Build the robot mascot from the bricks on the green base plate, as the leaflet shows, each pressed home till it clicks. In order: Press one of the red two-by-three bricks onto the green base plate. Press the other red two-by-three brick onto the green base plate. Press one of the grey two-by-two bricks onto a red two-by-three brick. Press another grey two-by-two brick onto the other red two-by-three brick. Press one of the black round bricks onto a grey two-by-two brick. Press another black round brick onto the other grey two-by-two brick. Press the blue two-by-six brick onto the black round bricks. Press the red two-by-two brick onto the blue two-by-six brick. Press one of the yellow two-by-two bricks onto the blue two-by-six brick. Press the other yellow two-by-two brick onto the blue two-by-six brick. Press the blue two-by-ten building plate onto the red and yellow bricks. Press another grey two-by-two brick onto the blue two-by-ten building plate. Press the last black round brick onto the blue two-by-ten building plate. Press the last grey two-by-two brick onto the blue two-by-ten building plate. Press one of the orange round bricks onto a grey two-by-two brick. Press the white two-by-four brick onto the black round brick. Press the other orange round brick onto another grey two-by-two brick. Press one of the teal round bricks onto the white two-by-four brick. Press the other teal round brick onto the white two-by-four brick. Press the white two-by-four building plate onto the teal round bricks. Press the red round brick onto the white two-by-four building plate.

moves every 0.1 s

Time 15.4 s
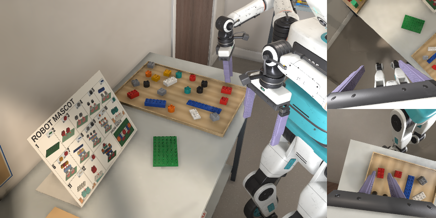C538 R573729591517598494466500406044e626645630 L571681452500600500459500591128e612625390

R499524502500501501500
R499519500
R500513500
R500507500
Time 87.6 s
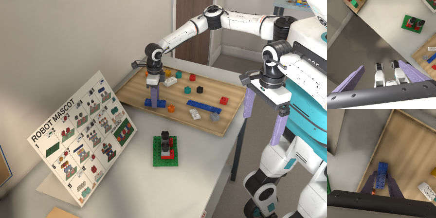C538 R488745567500600500518500598031e551656601 L571681452500600500459500591128e612625390

R500500500500500500469
hold
hold
R500497500
R500491500
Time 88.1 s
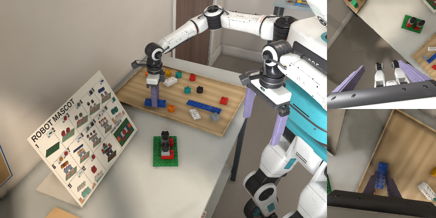C538 R488744567500600500518500598031e551656601 L571681452500600500459500591128e612625390

R500482499500501500500
R500472498500504500500
R501467492500509500500
R503468482500514500500
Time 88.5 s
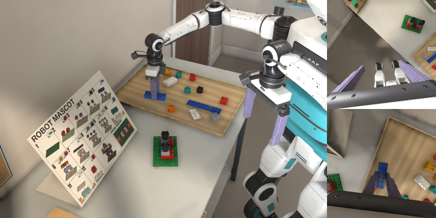C538 R488732565500600500528500596031e552653603 L571681452500600500459500591128e612625390

R504473474500517499500
R505479468500518499500
R505484465500518499500e489493486
R505487463500518500500e489493485
